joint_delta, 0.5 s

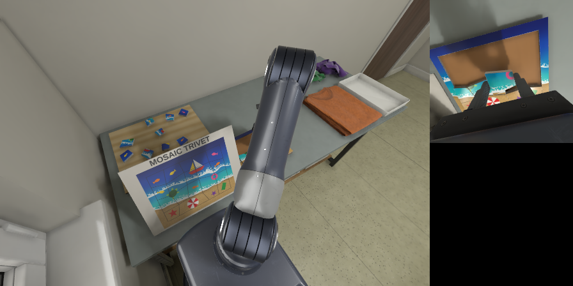R joints 47 57 80 0 44 -51, 404 -362 865, 0 0 -100, 8 -100 0, 55. Torso joints 572. Base. Head -29 53. Camera 6 116 1590, 53 -29 -80, -48 -88 0

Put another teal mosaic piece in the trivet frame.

R545521487497493520494 B500500500
